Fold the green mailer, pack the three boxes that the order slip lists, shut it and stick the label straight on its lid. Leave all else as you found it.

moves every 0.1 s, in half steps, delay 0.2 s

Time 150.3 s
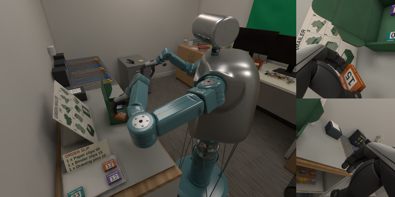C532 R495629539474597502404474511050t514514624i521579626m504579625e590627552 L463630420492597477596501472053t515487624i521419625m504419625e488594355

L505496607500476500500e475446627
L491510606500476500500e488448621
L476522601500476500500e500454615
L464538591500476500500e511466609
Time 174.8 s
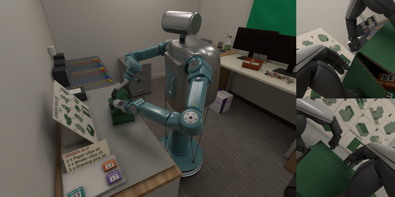C532 R455640467505600502405505470082t515497624i521594625m504594625e467598547 L451647445474586544585541469050t516485624i521420625m504419626e543612375

R484512495502500495500t500504501 Lt495506500
Rt500506501
Rt500508501 Lt495506500
hold
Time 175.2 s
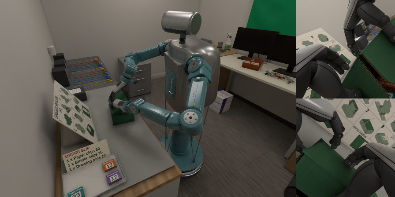C532 R452643467510599503405510470084t515495624i521594625m504594625e467599546 L451647445474586544585542469050t516485624i521420625m504419626e543612375

Rt500508501 Lt494507500
Rt500508501 L498514501
Rt500509501
hold
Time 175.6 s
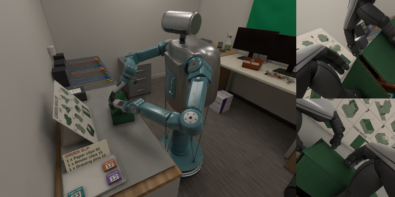C532 R452643467509600503405510470082t515497624i521594625m504594625e467599546 L451647445474586544585542469051t516486624i521420625m504419626e543612375

Rt500509501 Lt495507500
hold
Lt495508500
Rt500507501
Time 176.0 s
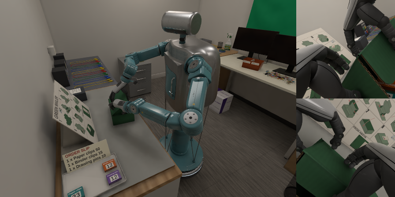C532 R452643467509600503405510470079t515500624i521594625m504594625e467599546 L451647445474586544585542469051t515486624i521420625m504419626e543613375

Lt494508500
R498506501498500508500t500506501
R505516504493500520500
R511522508491500528500t500505501
